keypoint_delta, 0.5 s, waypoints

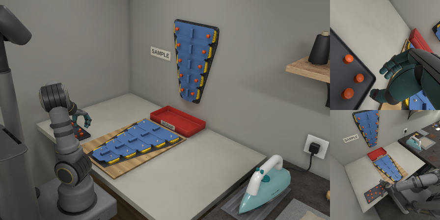R -375 744 1286, 3 100 -2, 70 0 72, 31, tips 13 18 104, 18 61 105, 4 62 105. Base. Camera 809, 2 44 90, 100 -4 0

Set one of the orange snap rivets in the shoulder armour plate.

R467527488489500503495500510t500499500i500501500m500500500 B500500500
